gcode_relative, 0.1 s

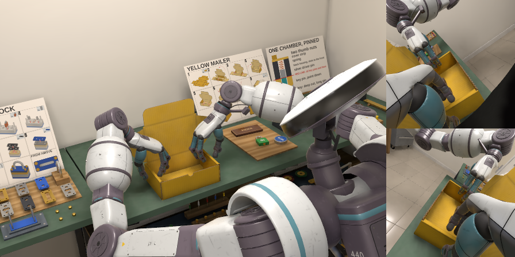R 794 -54 955, 0 0 -100, 4 100 0, 32, tips 21 32 153, 30 84 154, 6 85 154. L 800 175 953, 0 0 -100, 4 100 0, 43, tips 21 -32 153, 30 -84 155, 5 -106 160. Base. Camera -562 689 1849, 80 -40 -45, -47 -88 -5

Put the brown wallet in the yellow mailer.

T1 G91 G1 X0.0 Y0.0 Z0.0 A0.0 B0.0 C0.0 S32.0
T2 G91 G1 X0.0 Y0.0 Z0.0 A0.0 B0.0 C0.0 S35.2
T2 M100 (middle) -0.2 6.2 -1.8
M100 (base) 0.3 -0.2 0.0
